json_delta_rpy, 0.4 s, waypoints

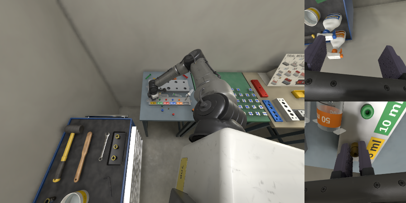R 333 -530 45, 0 0 -100, -69 73 0, 14. L 338 487 578, 0 0 -100, 0 100 0, 94. Base. Head -71 60. Camera 182 -63 824, 16 -48 -86, -95 -32 0

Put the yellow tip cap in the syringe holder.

{"right": {"position": {"x": -0.6, "y": -0.2, "z": -12.7}, "grip": 0.10}, "left": {"position": {"x": -0.2, "y": 0.2, "z": 0.5}}, "head": {"pan": 0.1, "tilt": 0.0}}
